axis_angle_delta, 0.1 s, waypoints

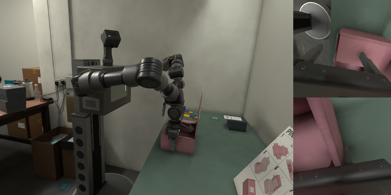R 520 -120 18, -1 0 -100, 4 -100 0, 9. L 465 92 122, -10 -9 -99, 99 0 -10, 110. Base. Camera 663 -970 493, -33 92 -23, 94 34 3

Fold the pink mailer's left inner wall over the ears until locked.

right position: 0.0 0.1 -0.4; rotation: 0.95 -0.32 0.01 0.9; gripper: 0.0
left position: 0.0 0.2 -3.3; rotation: 0.35 -0.43 -0.83 11.4
base: 0.0 0.0 0.0
